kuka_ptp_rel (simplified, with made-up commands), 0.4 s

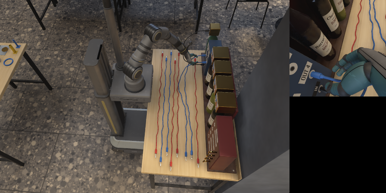R joints -49 39 -3 104 112 -40 44, 498 268 172, 79 35 -50, 2 -83 -55, 24, tips 13 21 104, 18 58 105, 4 58 105. Torso joints 576. Base. Camera 271 -875 1476, -9 52 -85, 100 8 -5

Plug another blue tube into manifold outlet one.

PTP_REL {A1 7.92, A2 -9.70, A3 9.00, A4 7.00, A5 12.45, A6 1.11, A7 -25.09}
GRIP(24.7)
